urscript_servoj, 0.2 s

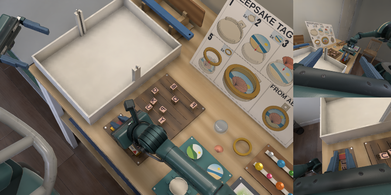R joints 44 58 -67 124 -123 44 6, 416 -101 50, 38 60 -71, 85 -53 0, 19. L joints 41 38 -23 83 -50 83 -69, 491 149 244, -9 -99 -7, -100 9 -1, 110. Torso joints 385. Base. Camera 10 -278 1092, 44 10 -89, 26 -97 2
servoj([0.7636, 1.0072, -1.1719, 2.1661, -2.1509, 0.7629, 0.1015]) # right
rq_move(211) # right
servoj([0.7226, 0.6589, -0.4020, 1.4499, -0.8784, 1.4436, -1.2068]) # left
rq_move(0) # left
set_torso([0.385])
set_base([0.000, 0.000, 0.0000])

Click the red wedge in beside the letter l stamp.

servoj([0.7556, 0.9996, -1.1763, 2.1558, -2.1609, 0.7565, 0.0991]) # right
rq_move(255) # right
set_base([0.000, 0.000, -0.0001])
